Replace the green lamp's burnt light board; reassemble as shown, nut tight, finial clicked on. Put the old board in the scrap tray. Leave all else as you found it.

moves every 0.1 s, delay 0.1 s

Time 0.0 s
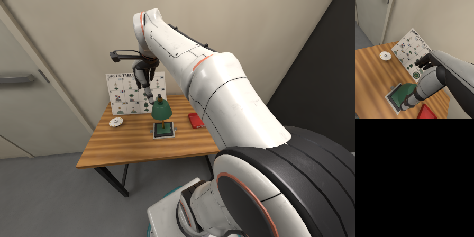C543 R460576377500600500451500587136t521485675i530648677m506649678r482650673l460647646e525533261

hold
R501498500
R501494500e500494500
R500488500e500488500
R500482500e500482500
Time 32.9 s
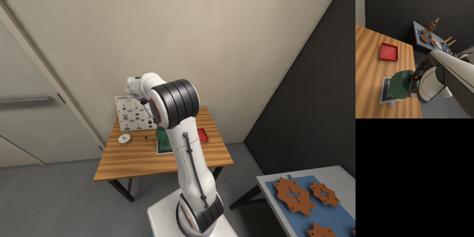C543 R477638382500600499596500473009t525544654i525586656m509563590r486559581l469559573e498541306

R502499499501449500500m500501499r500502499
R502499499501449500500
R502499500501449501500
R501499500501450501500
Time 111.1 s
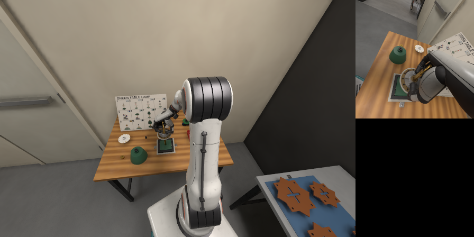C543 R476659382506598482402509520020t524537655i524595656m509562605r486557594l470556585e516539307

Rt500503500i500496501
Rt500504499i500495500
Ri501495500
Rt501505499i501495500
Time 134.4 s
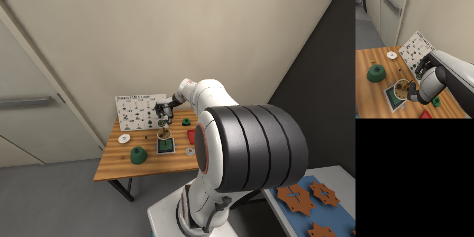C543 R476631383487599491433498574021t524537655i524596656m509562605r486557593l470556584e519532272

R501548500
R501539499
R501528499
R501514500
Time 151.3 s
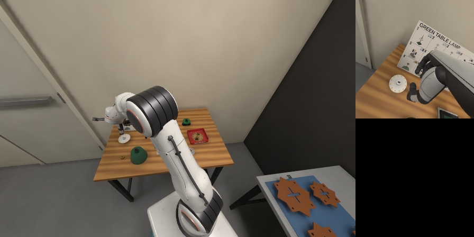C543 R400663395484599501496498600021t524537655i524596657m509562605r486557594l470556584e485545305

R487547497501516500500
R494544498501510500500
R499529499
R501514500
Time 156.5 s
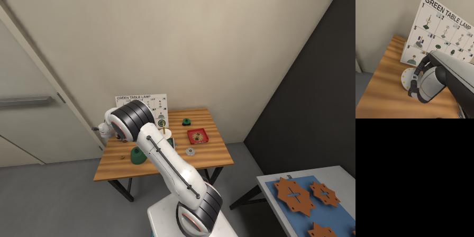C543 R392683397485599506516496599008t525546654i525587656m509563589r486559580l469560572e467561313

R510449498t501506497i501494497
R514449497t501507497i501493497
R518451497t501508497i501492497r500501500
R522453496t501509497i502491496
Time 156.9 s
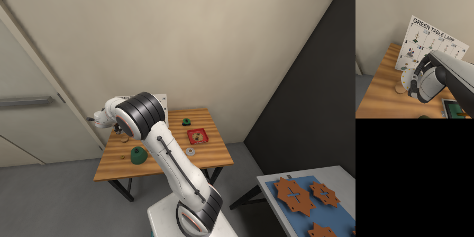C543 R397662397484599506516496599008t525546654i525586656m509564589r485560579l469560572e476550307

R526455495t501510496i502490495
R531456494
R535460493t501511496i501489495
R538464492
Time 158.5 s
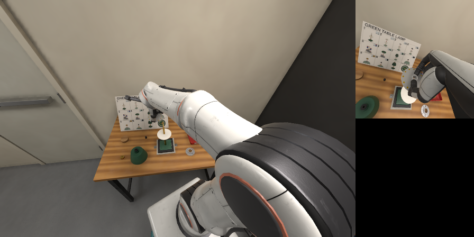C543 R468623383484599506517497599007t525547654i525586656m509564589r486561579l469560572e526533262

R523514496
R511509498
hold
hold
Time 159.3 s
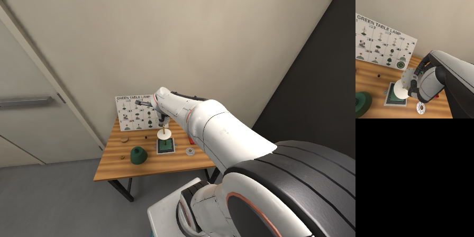C543 R477627382485599505517497598008t525546654i525587657m509564589r486561579l469560572e527534256

Rt500505498
hold
hold
R500500500
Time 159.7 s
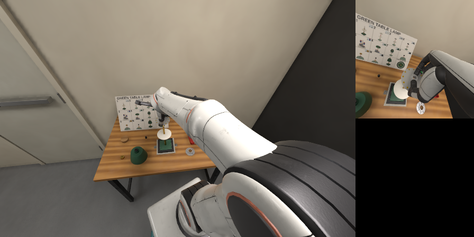C543 R477627382485599505517497598008t525546654i525587657m509564589r486561579l469560572e527534256

hold
R500500500
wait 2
R500503501
R500506502500499500500
R500507501
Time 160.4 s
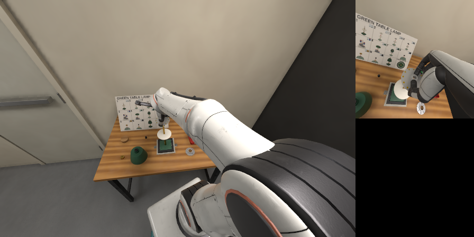C543 R476628382485599505517497599008t525546654i525587657m509564589r486561579l469560572e527534257

R501506500
R501506500
R501506500
hold
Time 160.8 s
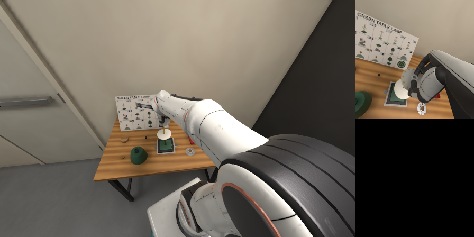C543 R476631382485599505516497599008t525546654i525587657m509564589r486561579l469560572e526534258

hold
hold
R500508500
R500516500
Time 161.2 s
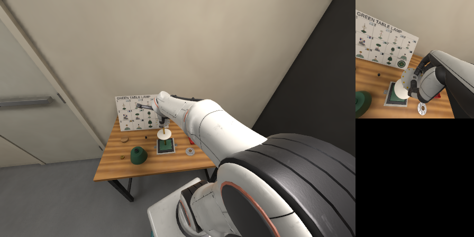C543 R476632382485599505516497599008t525546654i525587657m509564589r486561579l469560572e526534259

R501522500i501494497
R501522500
R501518499
R500511499t501507498i501493497
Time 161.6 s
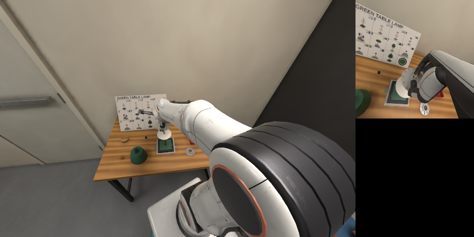C543 R476642382485599505516498599008t525546654i525586657m509564589r486561579l469560572e524533262

R500507500t501508497i501492496
R501506500t501505499i501495498
R501503500
hold
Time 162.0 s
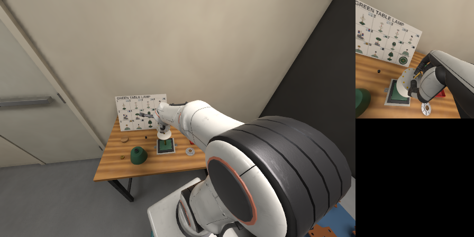C543 R476645382485599505516497599008t525546654i525586657m509564589r486561579l469560572e523533265

Rt500505498
hold
R500501500
R500509500
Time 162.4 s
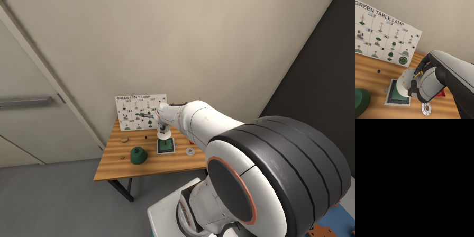C543 R476645382485599505516497599008t525546654i525586657m509564589r486561579l469560572e523533265

R501518500
R501525500t501506498i501494497
R501527499
R501522499t501507498i501493497
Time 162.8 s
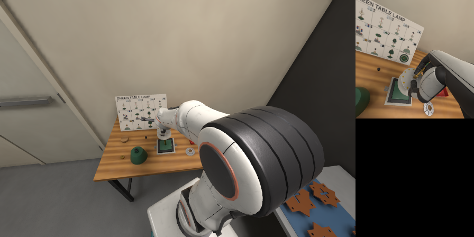C543 R476653382485599505516498599008t525546654i525586657m509564589r486561579l469560572e521532269

R500515500t501508497i501492497
R501510500t501509496i501491496
R501507499t501505498i501494498
Ri501495498
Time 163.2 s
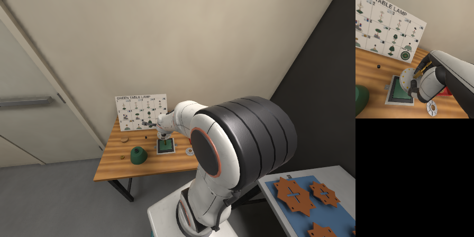C543 R476660382485599505516498599007t525546654i525586657m509564589r486561579l469560572e519532274

hold
R500500500501500500500i501494497
Ri501495497
Ri501494497
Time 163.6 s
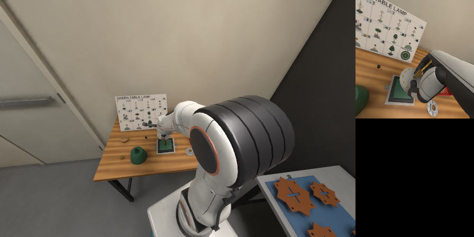C543 R476661382484599505516497599008t525546654i525586657m509564589r486561579l469560572e519532275

Ri501495498
Rt500502500i500498500
Rt500499500i500501500
Rt500498500i500501500
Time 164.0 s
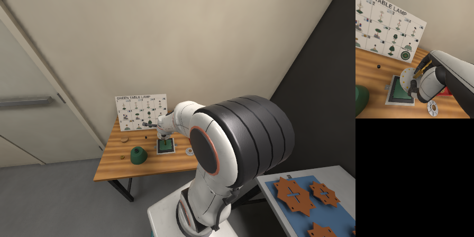C543 R476661382484599505516497599009t525545655i525588657m509564589r486561579l469560572e519532275

Rt500498500i500502500
Rt500497500i500502500
Rt500494500i499506499m500499503r500499502l500499502
Rt499491500i499508499m500499508l500500504
Rt499493501i499506499m500499508r500497508l500498505
Rt499495501m500500509r500498506l502497508
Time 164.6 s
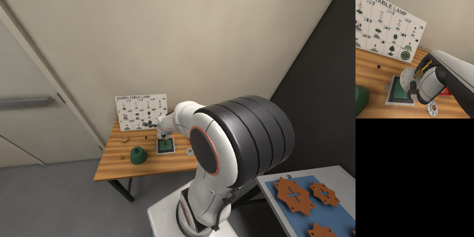C543 R476661382484599505516497599018t525539654i524594656m509563592r486560581l468559574e519532275

R500498499m500500508r500499504l501498505
R500492499t499497500m500499507r500498505l501500504
R500484500m500499505l500500502
R501472501t500502499r500498504l500500502
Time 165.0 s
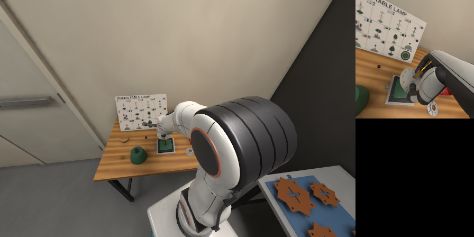C543 R476659382484599505516497599024t524534655i524596656m509562603r486558588l469557581e519532274

R501463500t500503500r500500503
R500455499r500501502l501499501
R499450499r500501502l501499501
R499450500l501499501
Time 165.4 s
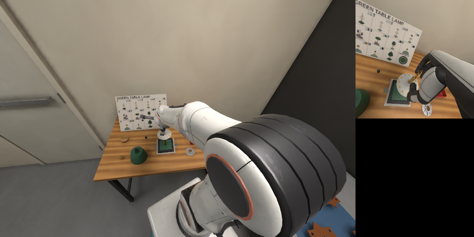C543 R477644382485599506516496599021t524536654i524596656m509562605r486556593l469557583e524533264

R500455500499498500500t500497500i500503500l501499501
R503469499498493500500t500496500i500504500
R507481499498487500500
R509488500499484500500
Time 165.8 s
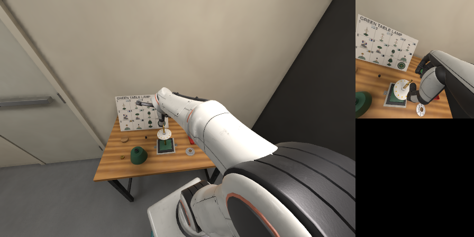C543 R477626382485599505512497599024t524535655i524599656m509562605r486557594l470555584e527534256

R509490500499484501500
R510493499499484501500
R511496499499483500500
R512497499499483500500
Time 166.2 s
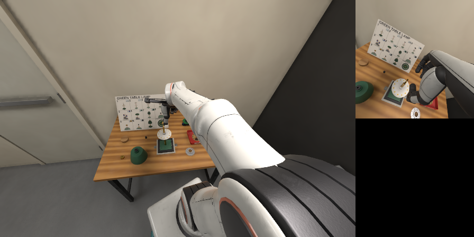C543 R480622381484599499488499599027t524533655i524600656m509562605r486557594l470555584e524535253

R514498498499483500500
R516500497499482500500
R517501497499481500500
R520503497499478500500
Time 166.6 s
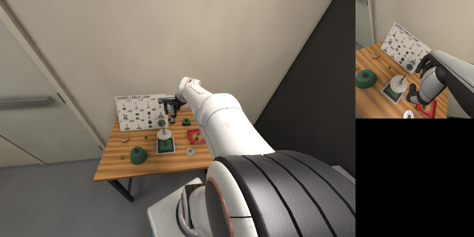C543 R486621380486599494462500593027t524533655i524600656m509562605r486557594l470555584e520534256

R523506496498476500500
R526511495498474499500
R530517493498471498500
R531523492498469498500
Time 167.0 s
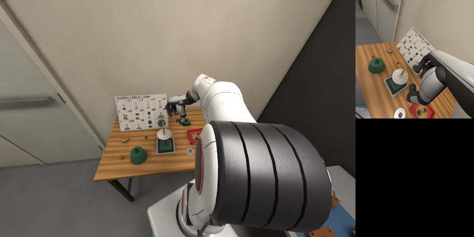C543 R496624378489599488432501573027t524533655i524600656m509562605r486557594l470555584e518532266

R532530492497469498500
R530536492497469498500
R527542493498470497500
R524547493498471497500
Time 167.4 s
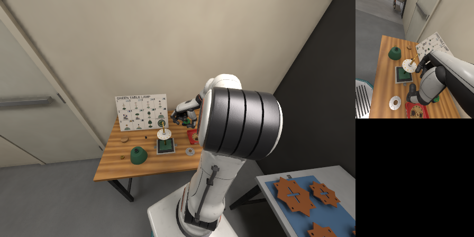C543 R509635374498599484406504535027t524533655i524600656m509562605r486557594l470555584e522533285

R520550493498473497500
R517551494499475497500
R513552494499476497500
R510551495500479497500
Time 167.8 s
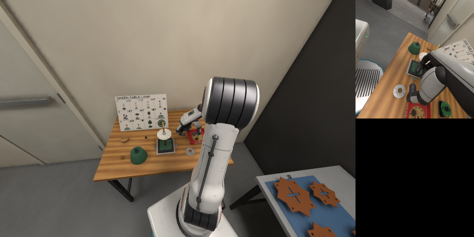C543 R519656372507598484400507495027t524533655i524600656m509562605r486557594l470555584e527538304

R507551496500484498500
R505550497500489498500
R502546498501493499500
R501537498
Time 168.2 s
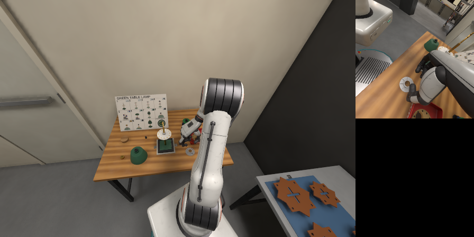C543 R523679370514598486405509469027t524533655i524600656m509562605r486557594l470555584e529546320

R501522499
R500508499
R500501499501500500500
R500499499
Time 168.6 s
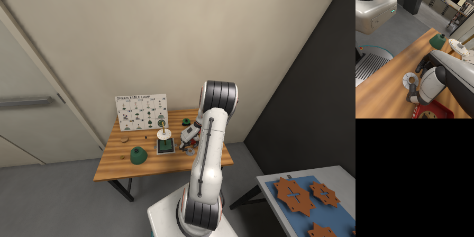C543 R523690370514598487406509467027t524533655i524600656m509562605r486557594l470555584e530550326

hold
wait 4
R500499499
hold
hold
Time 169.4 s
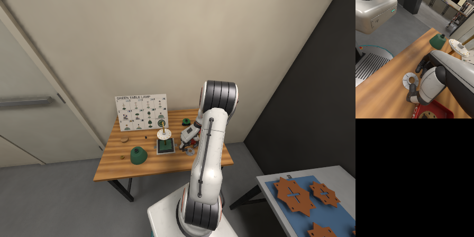C543 R523690370514598487406509467027t524533655i524600656m509562605r486557594l470555584e530550326

R499505497500499500500
R498511496500498500500
R498513497
R499512499
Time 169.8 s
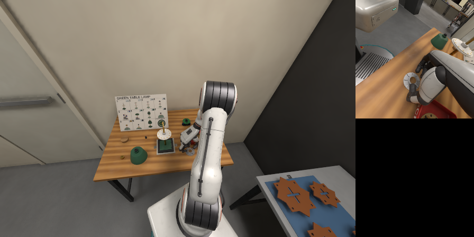C543 R522693369515598487407509465027t524533655i524600656m509562605r486557594l470555584e530551327

R500510500
R500509499
R500505499
R500502499
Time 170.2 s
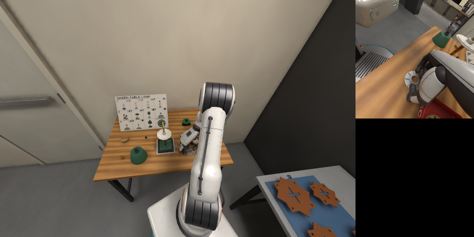C543 R522698369514598487407509465026t524533655i524600655m509562605r486557594l470555584e530553330

Rt500506500i499499501
Rt501508500i500497501
Ri500497501
Ri500496501
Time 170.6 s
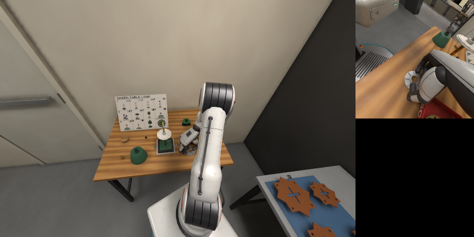C543 R522698370514598487407509465022t524536655i524598655m509562605r486557594l470555584e530554330

R500501499t500503499i500496501
Ri500496501
Rt499498500i500496501
Rt500498500i501496501
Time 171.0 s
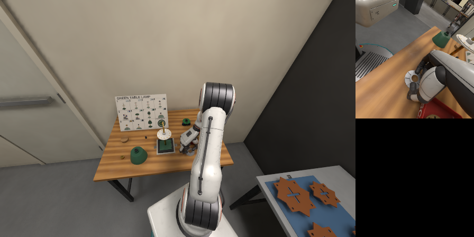C543 R522698370514598487407509465018t524538655i524593656m509562605r486557594l470555584e530554330

Ri501496501
Ri500496501
Ri500496501
Ri500496501
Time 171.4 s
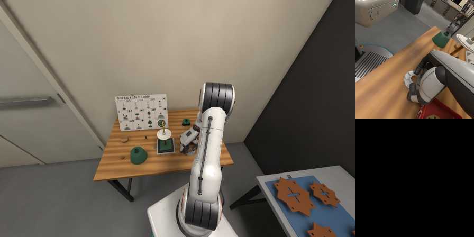C543 R522698370514598487407509465018t524536655i525589656m509562605r486557594l470555584e530554330

Rt500505499i500499499
Rt501508498i501497498m500500497r500501497l500501498
Rt501511497i501495497m500499495r500500496l501500496
Rr500500496l501501496
Rt501511497i501493497m500500495r500500496l501501496
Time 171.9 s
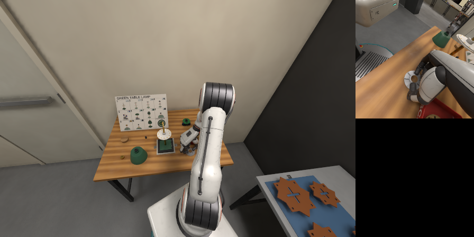C543 R522698370514598487407509465016t524537655i525588656m509561602r486557591l470556582e530553330

Rm500500495r500500496l501501496
Rr500500496
Rm500500496r500501496l500501497
Rm500500496r500501496l500501497
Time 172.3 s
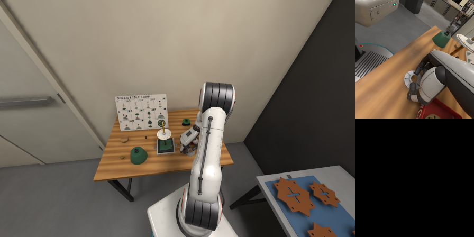C543 R522698370515598488407509465016t524537655i525588656m509561596r486557586l471557577e530553330

hold
R500497498m500501496r499501497l500501497
R500493498
R500489499
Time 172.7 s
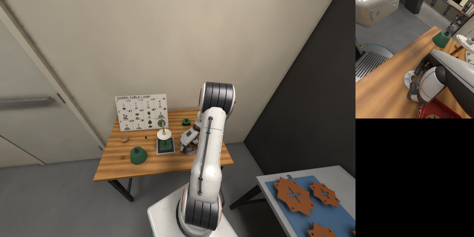C543 R522697369515598487407509465015t524539655i525588656m509562591r486558582l470558574e530553330

R500484500m500502498r500502498l500501499
R499472500
R499461500
R498454500500501500500i501492498r499502499
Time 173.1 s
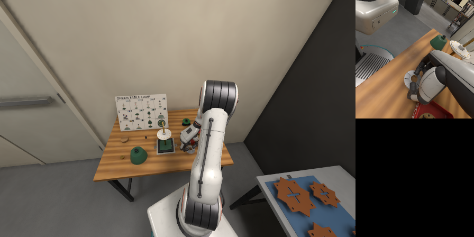C543 R522687369514598488407509465016t524539655i525588656m509564589r486560580l469560573e529549325

R496451501499503500500
R494450501499504500500
R492449502499504500500
R490451502499505500500t501510497i502492497
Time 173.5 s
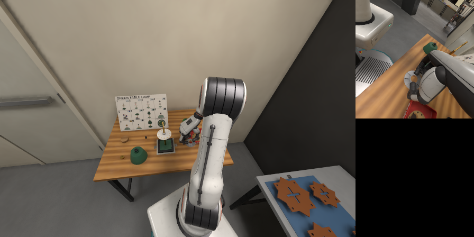C543 R520666370514598488405510469016t524539655i525588657m509564589r485561579l469560572e527542313

R488452503499505500500
R485452504499506500500
R482453505498506500500
R479454506498507500500
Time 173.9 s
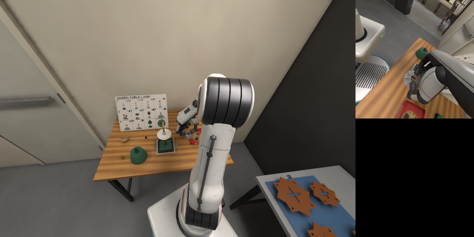C543 R514646372513598487403510477015t524539656i526588657m509564589r485561579l469560572e524537302

R476457507499507500500
R471460508499508500500
R467463509499509501500
R464469510500510501500
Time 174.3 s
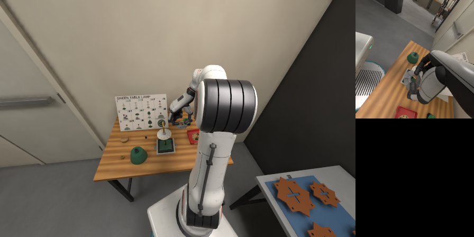C543 R503627375512598484401510488015t524539656i526588657m509564589r485561579l469560572e521535296

R460475511500511501500
R457485511500513501500
R456494512501514501500
R464507510501514501500
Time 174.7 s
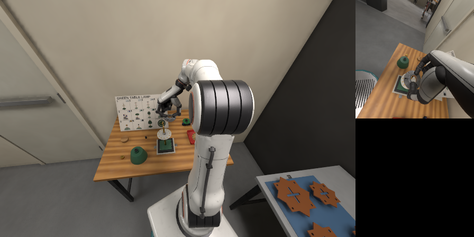C543 R485619380509598481401510506015t524539656i526588657m509564589r485561579l469560572e519534294

R475517507501512501500
R488525503501508501500
R497528500
R501530499
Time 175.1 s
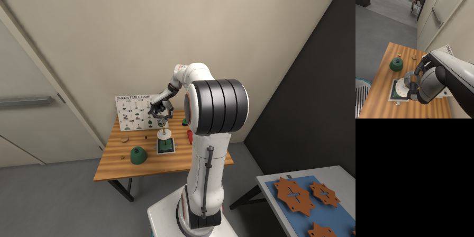C543 R475627382507598480403511520015t524539656i526588657m509564589r485561579l469560572e517535295

R502531500
R501530500
R501530499
R501529499
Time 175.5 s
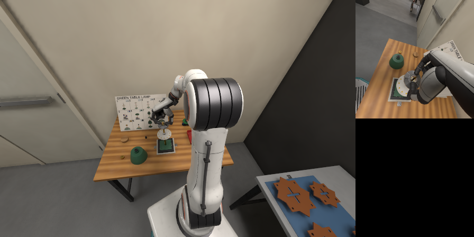C543 R476640383506598480403510520015t524539656i526588657m509564589r485561579l469560572e516536299

R501528499
R500525499
R500519499
R501510499
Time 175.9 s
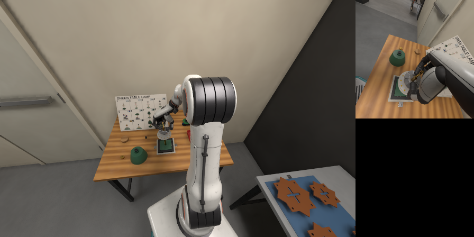C543 R476652383506598481403510520015t524539656i526588657m509564589r485561579l469560572e516537304

hold
hold
R500499499501500500500
Rt500510496i501491496
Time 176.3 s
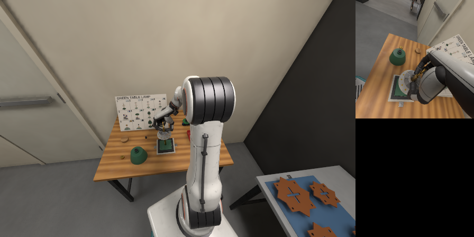C543 R476654383506598481403510520015t524539656i526588657m509564589r485561579l469560572e516538305

hold
hold
R500503500
R499507500
R499508500
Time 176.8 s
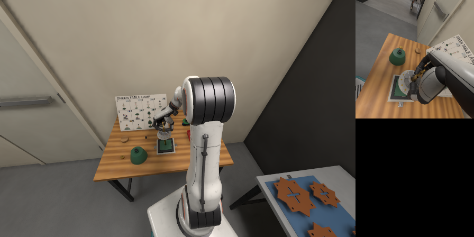C543 R475654383506598482403510520015t524539655i525588657m509564589r485561579l469560572e516538305

R500506499
R501503499
R501501499
hold
